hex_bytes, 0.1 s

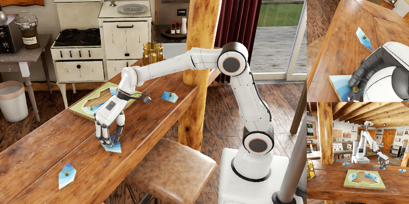R -181 864 999, -3 100 -2, -75 -4 -67, 11, tips 22 49 177, 34 81 179, 9 82 178, -14 57 94, -30 56 84. Base. Camera 895, 0 55 83, 100 0 0

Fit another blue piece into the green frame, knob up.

800800800800800800FFF8008118048028287F78007F1801800800800800800800800800800
